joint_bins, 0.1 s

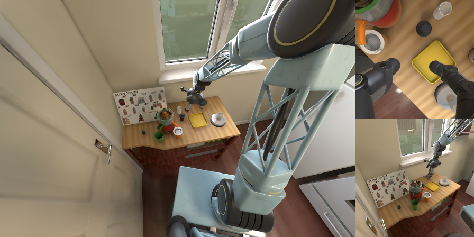R joints -1 24 21 118 -2 30 41, 612 231 261, 10 18 -98, 94 -34 4, 48, tips 0 -37 176, 30 125 157, 0 35 178, -30 125 157. Torso joints 537. Camera 13 216 920, 59 10 -80, 17 -99 0

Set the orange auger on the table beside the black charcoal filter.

119 126 127 129 129 125 139 82 128 128 128 128 128 128 128 128 128 128 128 128 128
